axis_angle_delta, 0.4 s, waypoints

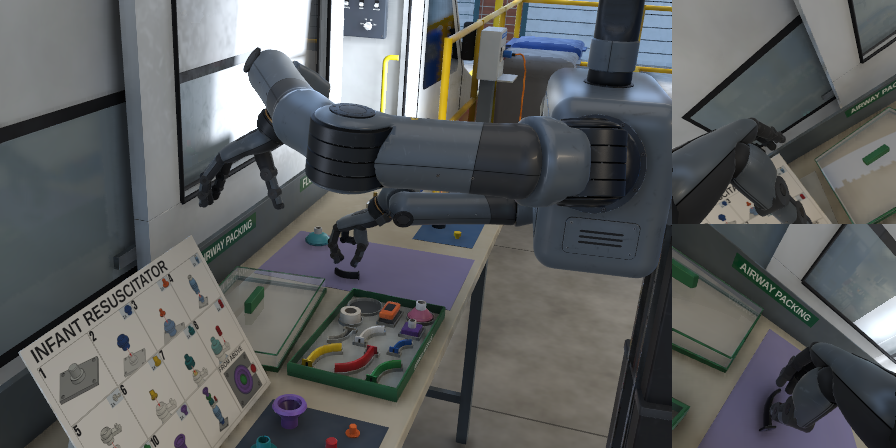R 511 -430 901, 9 -2 -100, 97 -23 9, 22, tips 16 28 124, 25 67 125, 6 66 125, -13 40 66. L 606 -8 1181, 0 0 -100, -100 0 0, 96, tips 17 13 122, 29 -106 123, 6 -107 125, -18 -107 121. Camera 185 1162 1624, 20 -91 -37, -97 -23 3

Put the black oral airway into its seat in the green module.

right position: -0.3 0.0 -0.1; rotation: -0.02 -0.02 -1.00 35.1; thumb: 0.0 0.0 0.0; index: 0.0 0.1 0.0; middle: 0.0 0.0 0.0; ring: 0.0 0.0 0.0
left position: 0.0 0.0 0.0
